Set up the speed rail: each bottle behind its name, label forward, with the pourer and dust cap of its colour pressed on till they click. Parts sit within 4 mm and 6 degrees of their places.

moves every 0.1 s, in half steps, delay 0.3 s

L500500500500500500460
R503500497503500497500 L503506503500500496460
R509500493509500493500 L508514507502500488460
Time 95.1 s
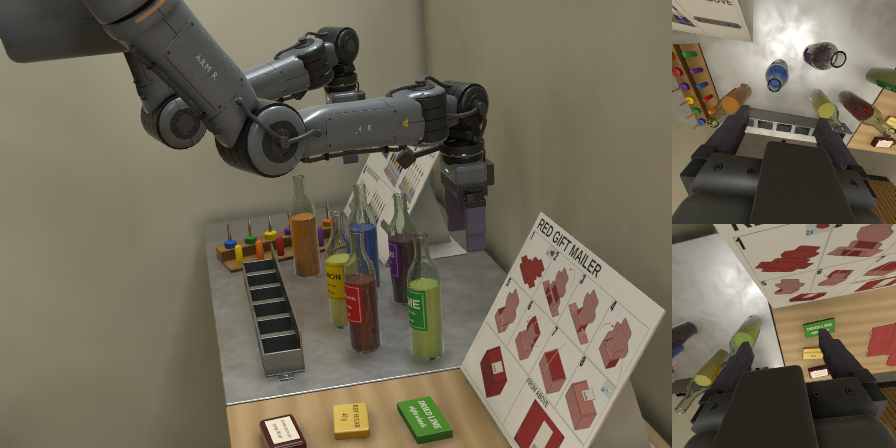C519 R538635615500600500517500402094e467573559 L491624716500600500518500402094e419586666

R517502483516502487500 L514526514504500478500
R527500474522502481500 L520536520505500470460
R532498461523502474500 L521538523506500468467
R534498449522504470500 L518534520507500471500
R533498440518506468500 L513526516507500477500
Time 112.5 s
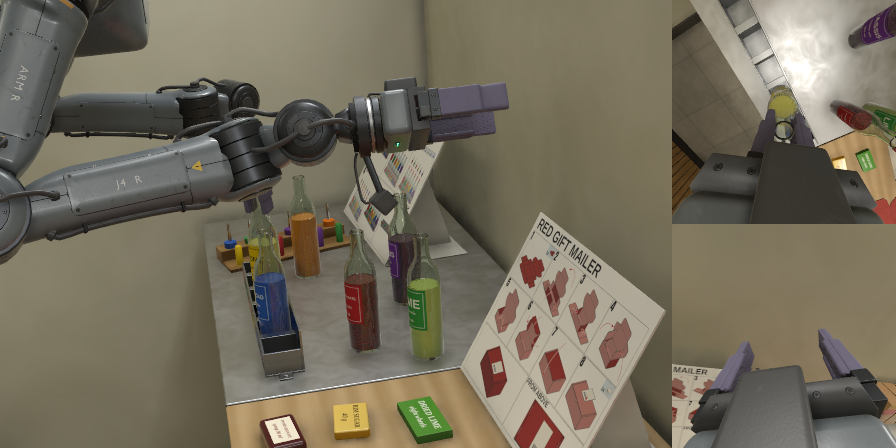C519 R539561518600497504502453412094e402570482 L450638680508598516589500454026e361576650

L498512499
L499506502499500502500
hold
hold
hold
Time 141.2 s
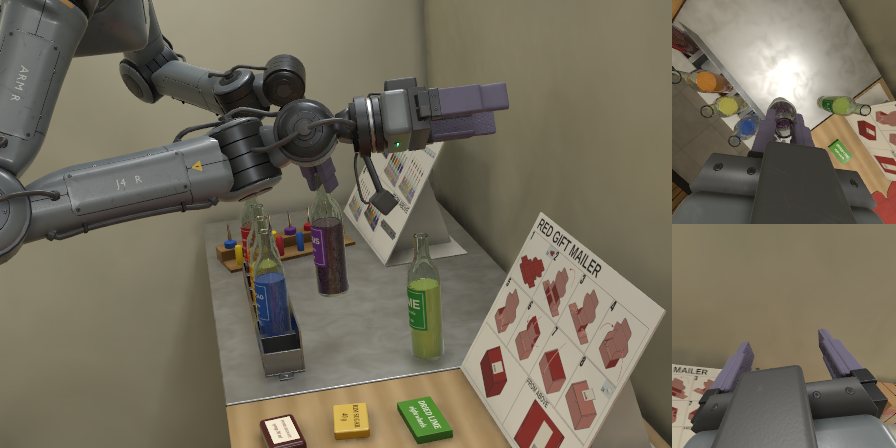C519 R539561518600497504502453412094e402570482 L479623660521594527579500439025e404571702

L434504447500492500500
L447508465500494500500
L463512479500496500500
L481512488
L493506495
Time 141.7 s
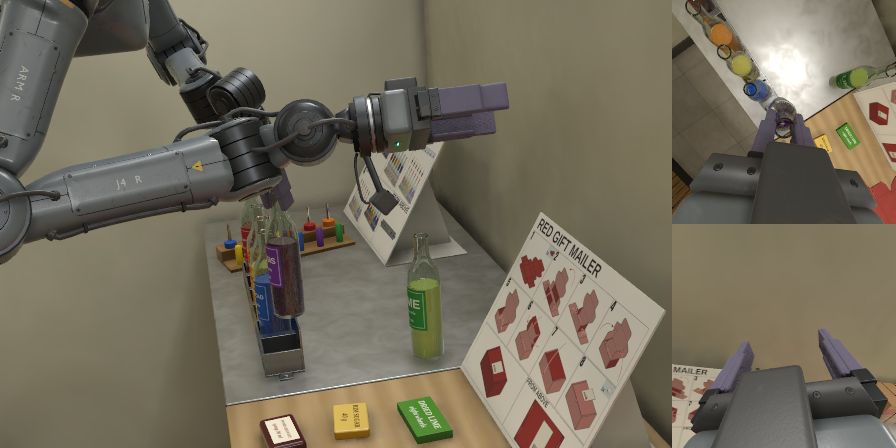C519 R539561518600497504502453412094e402570482 L461624643518594529584500446025e416565708

hold
hold
hold
hold
hold
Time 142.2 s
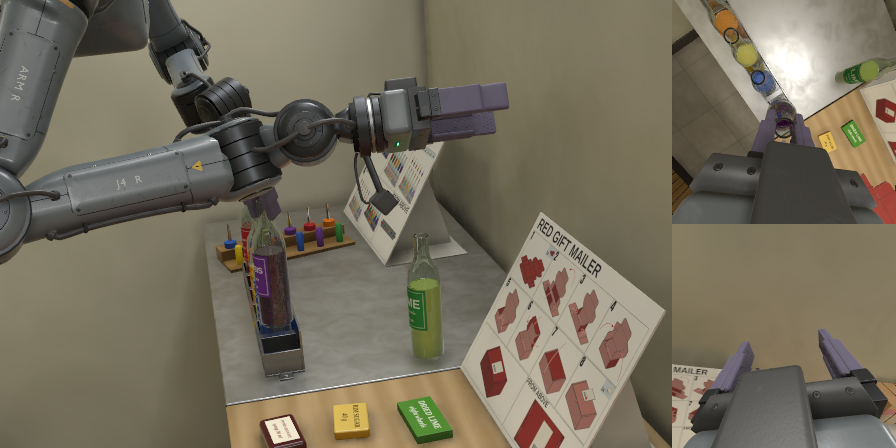C519 R539561518600497504502453412094e402570482 L457626641518594529585500447025e417565708

L500516500
L503538499500498500500
L500554500
L500558500
L499552502
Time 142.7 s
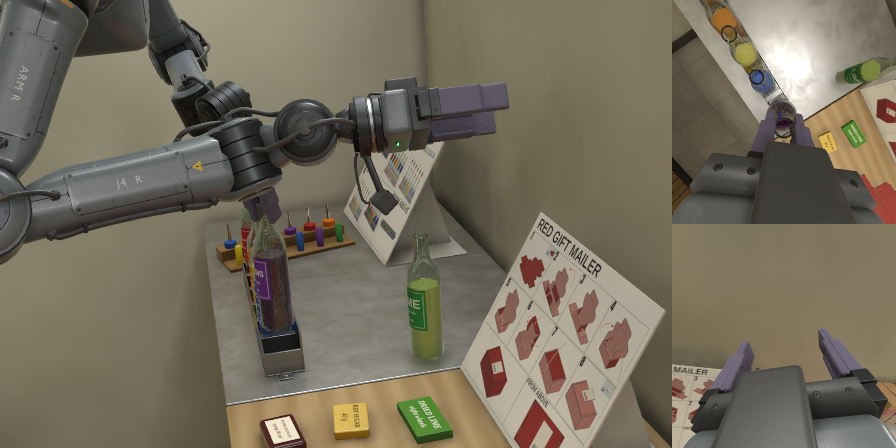C519 R539561518600497504502453412094e402570482 L457629641518594529585500447025e416565708

L500544500
L501532498
L500520500
L500510500
L500506500
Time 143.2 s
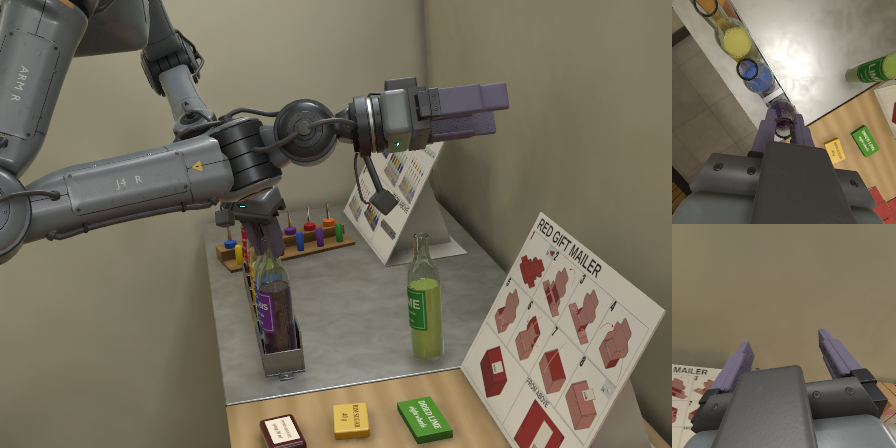C519 R539561518600497504502453412094e402570482 L457644641518594529585500447025e413570704

hold
hold
L500496500
hold
hold
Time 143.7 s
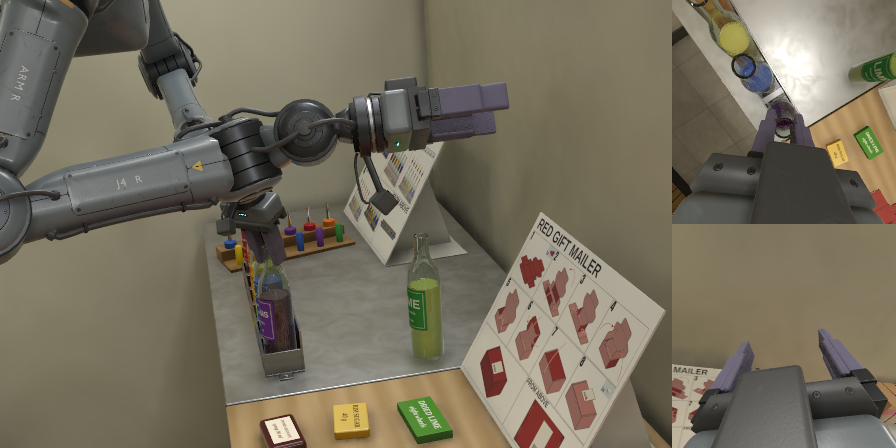C519 R539561518600497504502453412094e402570482 L457647641518594529585500447025e412571702

hold
L500500500500500500519
hold
hold
hold
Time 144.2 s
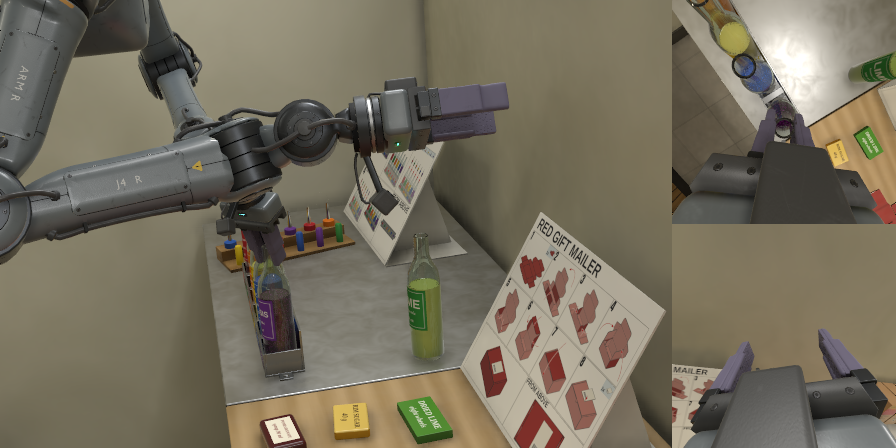C519 R539561518600497504502453412094e402570482 L457647641518594529585500447025e412571703

hold
L500500500
L500494500
L502476501
L506462500499500497500
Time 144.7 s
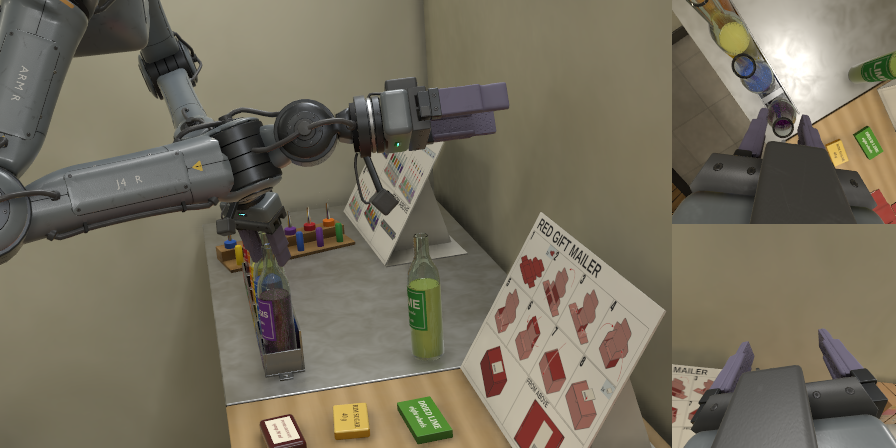C519 R539561518600497504502453412094e402570482 L457647641518594529585500447044e412571703

L515458501498498499500
L529464502499494502500
L554476499497488501500
L577486499495484502500
L592492501494480504500
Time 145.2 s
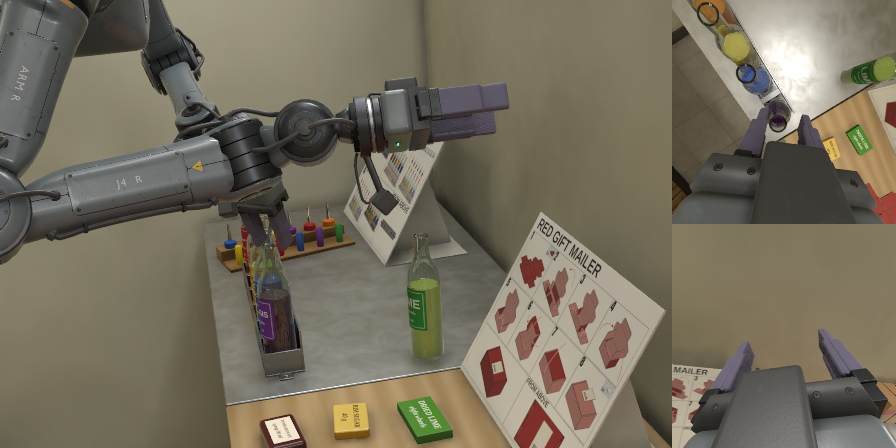C519 R539561518600497504502453412094e402570482 L459639641518594529586500448044e413569704

L595494502492480503500
L600494502493480502500
L599496503495480502500
L602494502494480500500
L599494499494480500500
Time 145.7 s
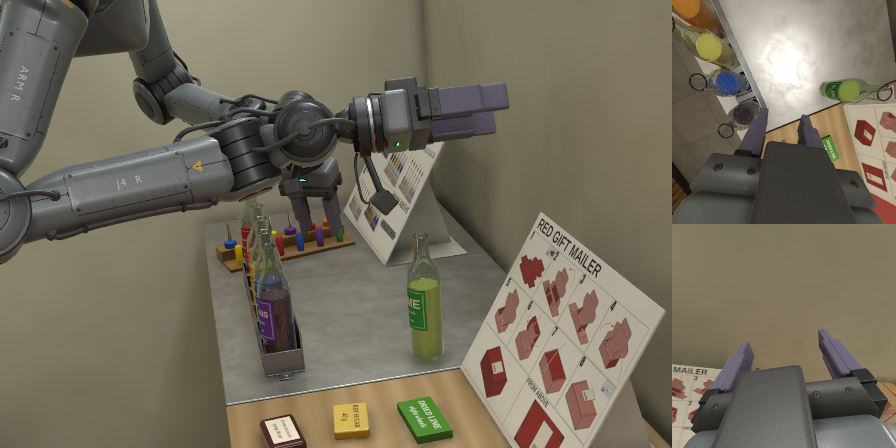C519 R539561518600497504502453412094e402570482 L482635641510596525593500464044e412579689

L599494499493480502500
L594496501493480502500
L581500501494482500500
L559506501496488499500
L536510501498494499500
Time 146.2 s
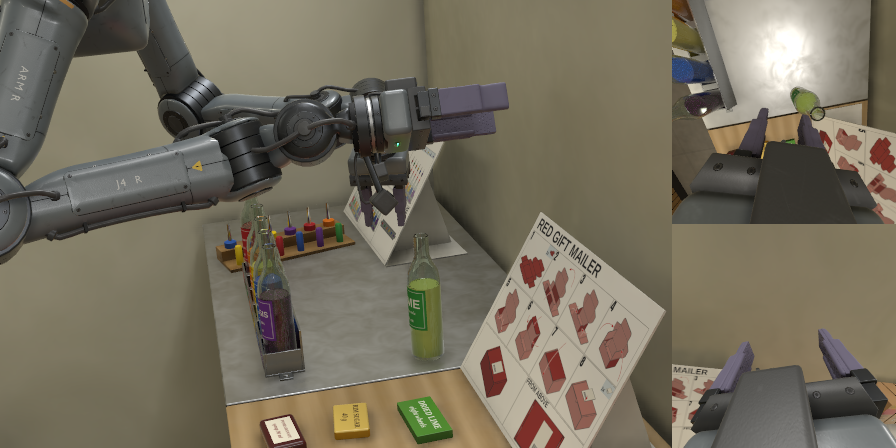C519 R539561518600497504502453412094e402570482 L510634642503598520598500483044e426584669

L519512501498496499500
hold
L503502499501500498500
hold
hold
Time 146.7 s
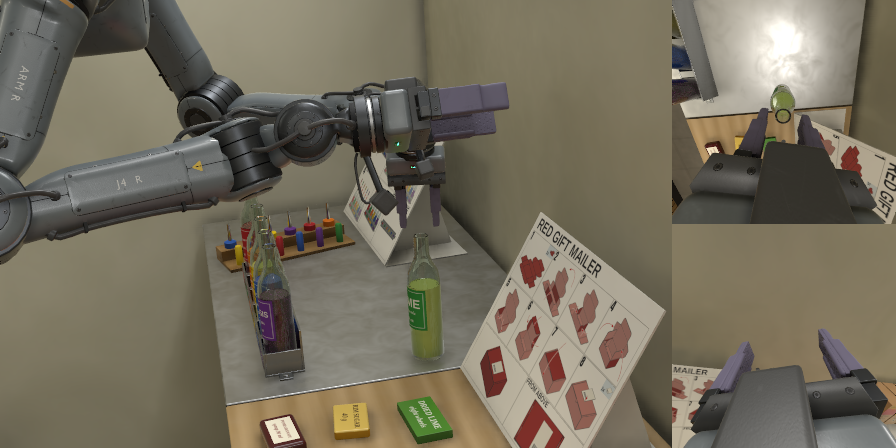C519 R539561518600497504502453412094e402570482 L522636642501599517600500492044e437583658

hold
L497518501
L497536501
L498546499
L501546498
L499536497
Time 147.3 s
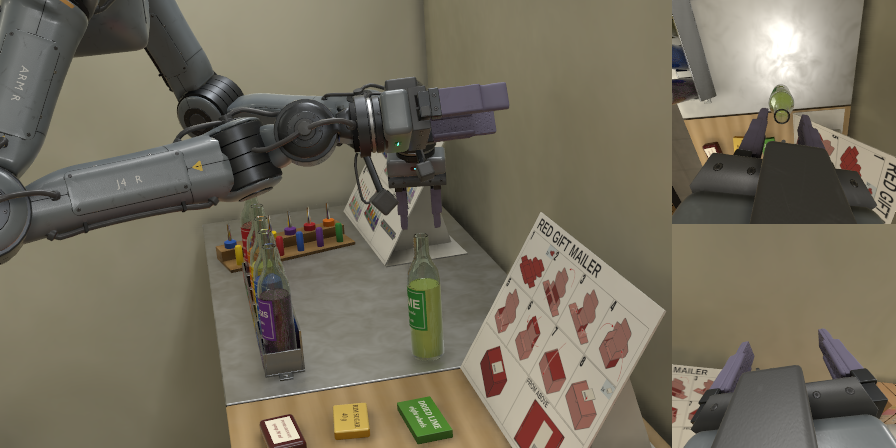C519 R539561518600497504502453412094e402570482 L522638642502598518600499491044e436583658

L500522500500500500500
hold
hold
L500500500500500500460
L500500500500500500460
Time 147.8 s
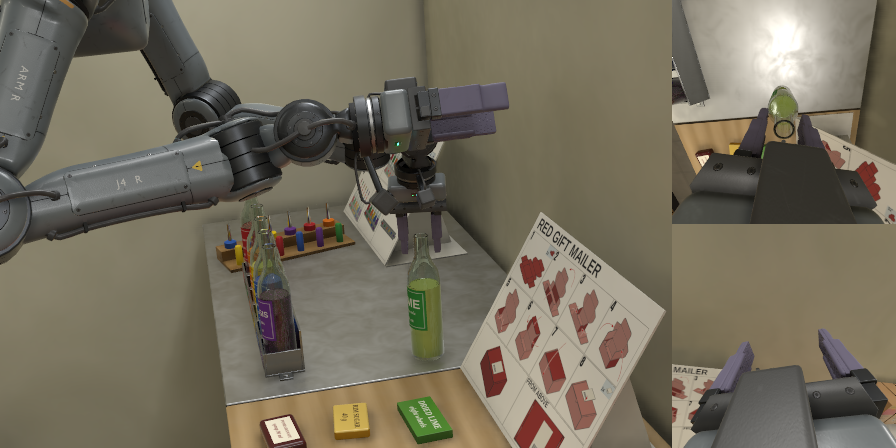C519 R539561518600497504502453412094e402570482 L521648642502598517600500491044e436584653

L500500500500500500460
hold
L500500500500500500468
hold
L500500500
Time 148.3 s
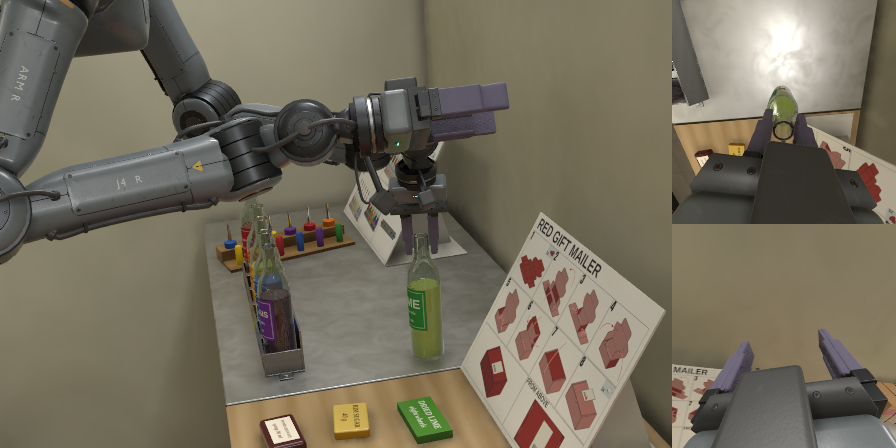C519 R539561518600497504502453412094e402570482 L521648642502598517600500491026e436584653

hold
hold
hold
hold
L500478500
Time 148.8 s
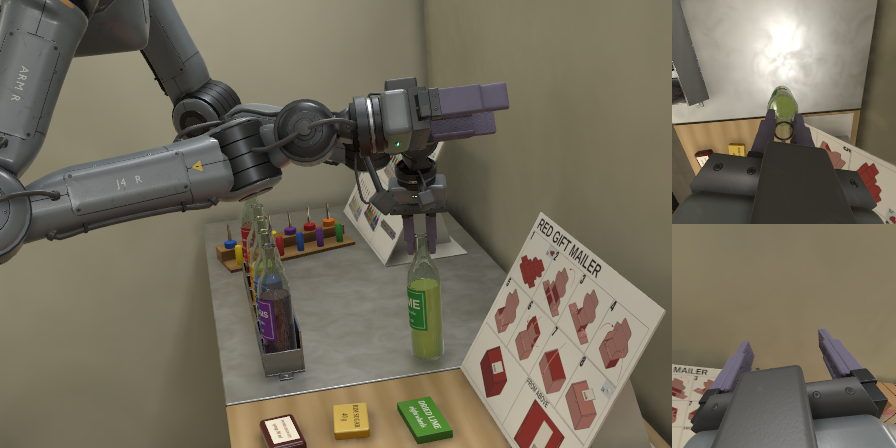C519 R539561518600497504502453412094e402570482 L521648642502598517600500491025e436584653

L500454500
L504424501500502500500
L501404503
L495412509
L487432517501502498500
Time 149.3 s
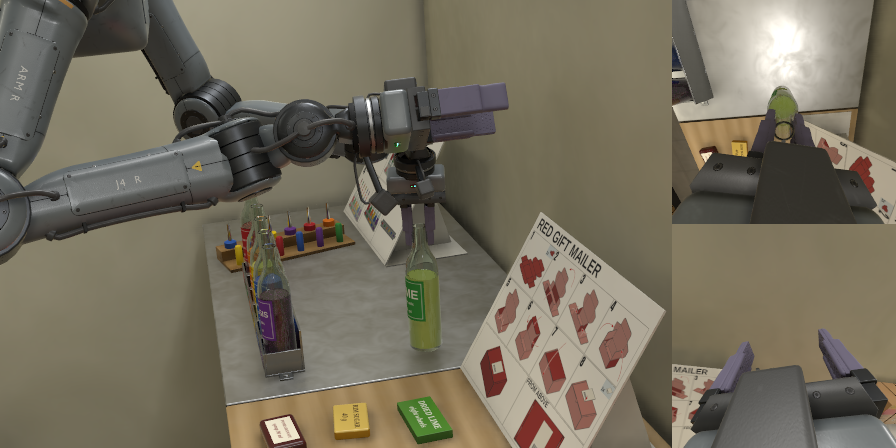C519 R539561518600497504502453412094e402570482 L521642642501598517600500491025e436583655

L472456534
L457474552500502500500
L442488568
L437494577500502500500
L433498580
